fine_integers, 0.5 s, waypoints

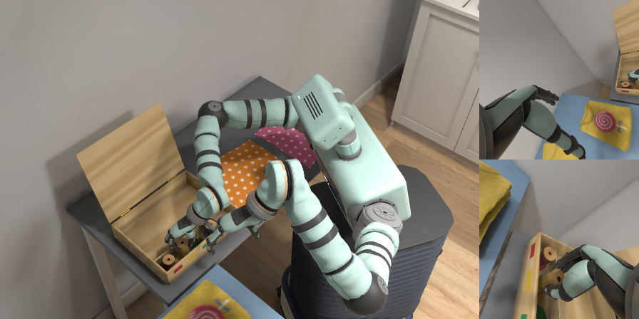R 603 15 69, 0 -4 -100, 100 -7 1, 26, tips 13 19 104, 18 56 105, 3 58 105. L 515 276 410, 0 0 -100, -100 0 0, 81, tips 13 10 103, 18 -89 104, 3 -90 105. Base. Camera 673 897 1332, -18 -66 -72, -96 28 -1
60267,1541,6862,22800,21201,-334,2578,1300,1879,10442,1816,5619,10524,327,5814,10537,51511,27571,41007,22200,-22195,-3,8060,1268,1030,10332,1784,-8903,10426,343,-8952,10525,0,0,0

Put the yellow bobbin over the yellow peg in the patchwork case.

60253,1557,4909,22789,21204,-322,1095,1394,3273,10140,1766,4878,10324,403,5258,10342,51510,27605,41001,22209,-22201,-19,8060,1267,1030,10332,1784,-8903,10426,343,-8952,10525,-4,0,0
